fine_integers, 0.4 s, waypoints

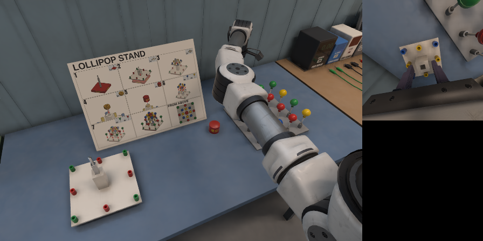R 806 -399 51, 0 0 -100, -72 70 0, 46. Base. Camera 299 259 636, 56 -42 -72, -61 -79 -2
80601,-39922,5077,-12168,28915,21,4570,0,0,0

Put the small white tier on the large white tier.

80602,-39906,4100,-12205,28856,-46,4517,-14,5,-1
